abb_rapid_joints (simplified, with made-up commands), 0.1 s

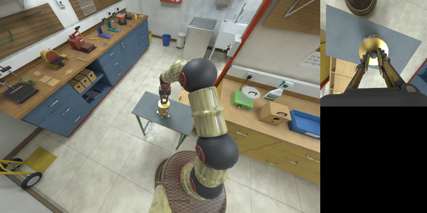R joints -17 23 28 87 0 42 17, 605 178 235, -1 0 -100, 0 100 0, 24. Torso joints 408. Camera 50 197 1025, 54 2 -84, 4 -100 0
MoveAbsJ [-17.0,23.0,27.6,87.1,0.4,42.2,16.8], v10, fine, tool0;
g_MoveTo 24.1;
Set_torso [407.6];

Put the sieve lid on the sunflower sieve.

MoveAbsJ [-17.1,23.2,27.6,87.0,0.4,42.2,16.9], v10, fine, tool0;
g_MoveTo 13.7;
